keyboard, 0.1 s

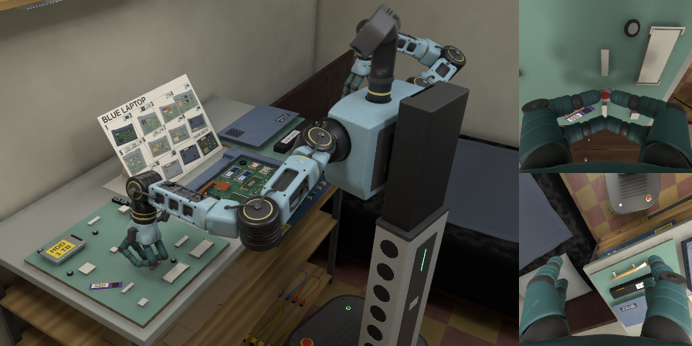R 352 697 1617, 0 100 0, -84 0 -54, 112, tips 19 -66 131, 19 66 131, -19 66 131, -19 -66 131. L -299 873 949, -12 98 -18, 85 0 -52, 9, tips 19 12 108, 19 -13 109, -19 -6 107, -19 6 107. Base. Camera 1740, 0 53 85, 100 0 0

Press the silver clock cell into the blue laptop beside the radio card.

L> d11 w24 x9
